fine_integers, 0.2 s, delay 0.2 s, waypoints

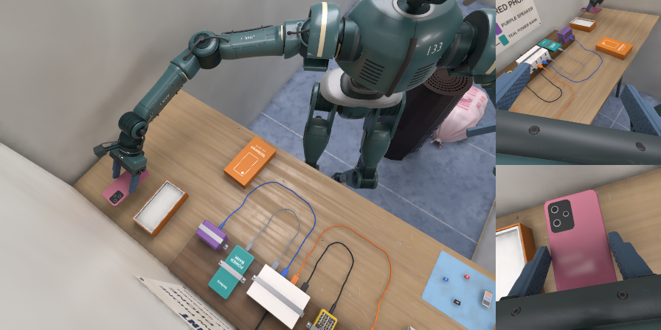R 449 -773 79, 52 -32 -79, -53 -85 -1, 70. L 399 125 357, 15 -92 -37, -94 -2 -34, 110. Base. Camera 740 -307 891, -43 -9 -90, -12 99 -4
44883,-77259,7872,27087,-7872,9342,7046,39890,12479,35691,14001,-17229,13117,11000,0,0,0

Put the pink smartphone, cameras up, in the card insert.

47146,-74360,8472,27484,-7038,9455,6392,39884,12511,35608,14002,-17225,13118,11000,-71,6,-4
